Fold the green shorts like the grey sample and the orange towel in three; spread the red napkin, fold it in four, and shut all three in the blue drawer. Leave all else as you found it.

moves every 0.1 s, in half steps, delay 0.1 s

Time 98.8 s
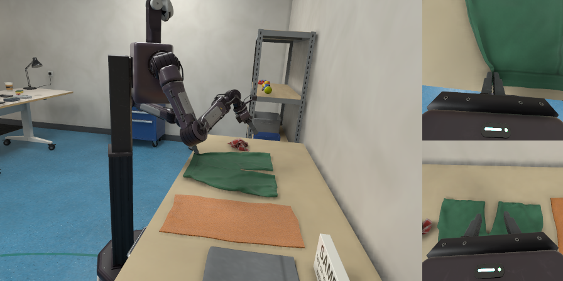C517 R564596606561579502503500400050e487582535 L489651664543590496490500400004e381579689

L501498495500508500500 B505489524
L501500495500508500500 B505489523
L502500496500510500500 B505489522
L501500497500510500500 B505489523
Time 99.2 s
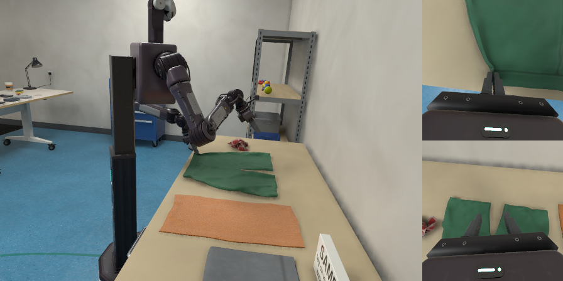C517 R567596613560579507511500401050e496582536 L489651664543590496491500400004e380579683

L500498496500508500500 B505489522
L500498496500508500500 B505489521
L501500495500508500500 B505490521
L502500496500508500500 B504490521
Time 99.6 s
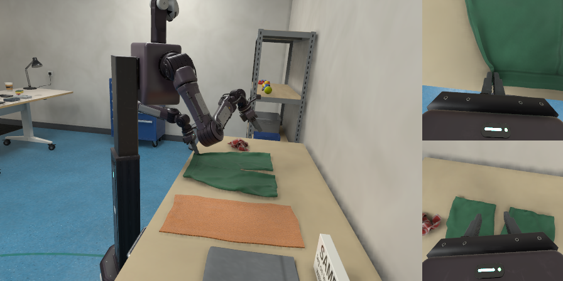C517 R570596619560579511517501402050e504582537 L489651664543590496491500400004e379579676

L501500497499508498500 B504490519
L500498496499508498500 B504491518
L500498496500508500500 B504491518
L501500497500506500500 B504491517
